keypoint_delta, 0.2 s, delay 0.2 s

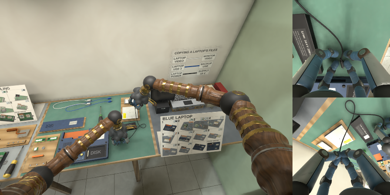R -82 762 642, -37 91 21, -91 -30 -29, 3, tips 0 -10 176, 12 -1 177, 3 12 177, -13 -2 179. L -180 933 446, 0 100 0, 82 0 -58, 29, tips 0 24 179, 24 0 179, 0 -24 179, -24 0 179. Base. Camera 952, 0 73 68, 100 0 0

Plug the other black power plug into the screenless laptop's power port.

R500500500496499499504501502t500504498i492501496m498493496r510502494 L500502500481499513518499487t500489497i486500496m500514496r515500496 B500500500
